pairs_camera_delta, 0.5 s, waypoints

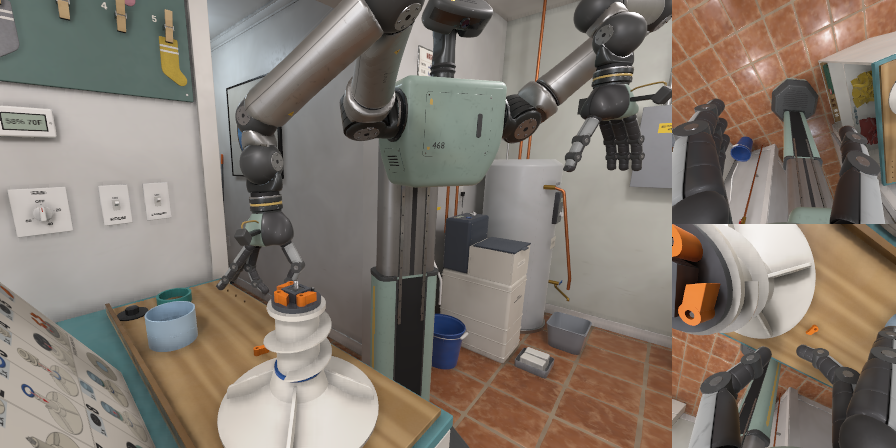R -117 120 610, 7 98 16, -97 3 23, 28, tips 0 -24 145, 23 101 130, 0 22 146, -23 102 129. L 531 -122 640, 1 98 20, -96 7 -28, 126, tips 0 76 145, 23 -74 147, 0 -74 147, -23 -74 147. Base. Camera 425, -1 -98 -20

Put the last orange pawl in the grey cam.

R: position x=-37 y=+69 z=+49 rotation rx=+3.3 ry=+35.8 rz=+9.1 grip=-1 thumb thumb_x=+0 thumb_y=+0 thumb_z=+0 index index_x=+0 index_y=+2 index_z=-1 middle middle_x=+0 middle_y=-1 middle_z=+0 ring ring_x=+0 ring_y=+0 ring_z=+0 | L: position x=-1 y=+0 z=+0 rotation rx=-0.1 ry=+0.0 rz=+0.0 | base forward=+0 left=+0 turn_left=+0.0
